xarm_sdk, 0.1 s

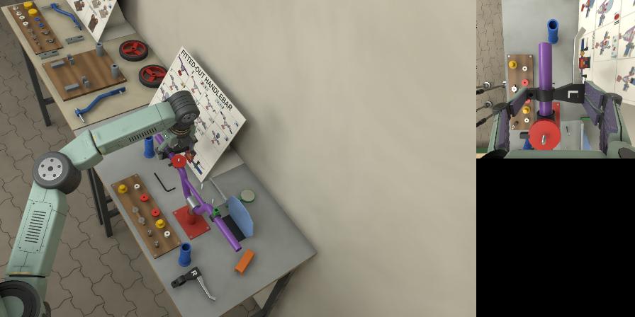R 786 295 208, 2 21 -98, 100 1 3, 93. Base. Camera 354 -441 1263, 44 45 -78, 82 -56 14
arm.set_servo_cartesian([786.4, 294.7, 208.0, 178.5, -12.2, 90.6])
arm.set_gripper_position(657)
base.move(0.0, 0.0, 0.0)

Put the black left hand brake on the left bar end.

arm.set_servo_cartesian([786.5, 273.8, 207.9, 178.6, -11.9, 90.6])
arm.set_gripper_position(591)
